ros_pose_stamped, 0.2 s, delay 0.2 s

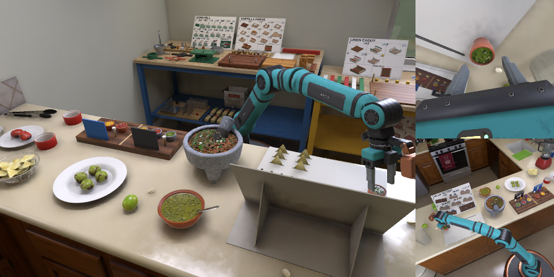R 416 867 85, 14 27 -95, -88 47 0, 66. Base. Camera 1301 983 738, -60 -59 -54, -68 73 -5
pose: {position: {x: 0.4162, y: 0.8673, z: 0.0847}, orientation: {x: -0.507, y: 0.848, z: 0.079, w: 0.132}}
gripper: {position: 0.0656}
base: {forward: 0.0000, left: 0.0000, turn_left: 0.000}

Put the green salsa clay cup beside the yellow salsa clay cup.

pose: {position: {x: 0.4168, y: 0.8630, z: 0.0568}, orientation: {x: -0.507, y: 0.848, z: 0.079, w: 0.131}}
base: {forward: 0.0000, left: -0.0001, turn_left: 0.000}
